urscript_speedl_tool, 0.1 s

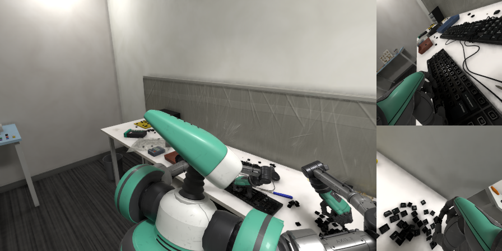R 567 617 605, 0 100 2, 66 1 -75, 4, tips 18 33 106, 19 59 108, 6 44 64, -10 42 58, -22 41 52. L 273 685 863, -6 99 9, 65 11 -75, 31, tips 14 -16 107, 15 -80 111, 6 -43 74, -10 -40 66, -21 -39 59. Base. Camera 702, 0 33 95, 100 1 0

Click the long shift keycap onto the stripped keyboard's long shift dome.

speedl(in_tool([0.000, 0.000, 0.000, 0.00, 0.00, 0.00]), a=5) # right
rq_move(254) # right
set_thumb([0.000, 0.000, 0.000]) # right
set_index([0.000, 0.000, 0.000]) # right
set_middle([0.000, 0.000, 0.000]) # right
set_ring([0.000, 0.000, 0.000]) # right
set_little([0.000, 0.000, 0.000]) # right
speedl(in_tool([-0.002, 0.000, 0.012, 0.00, 0.00, 0.00]), a=5) # left
rq_move(166) # left
set_thumb([0.000, 0.000, 0.000]) # left
set_index([0.000, 0.000, 0.000]) # left
set_middle([0.000, 0.000, 0.000]) # left
set_ring([0.000, 0.000, 0.000]) # left
set_little([0.000, 0.000, 0.000]) # left
set_base([0.000, 0.000, 0.00])
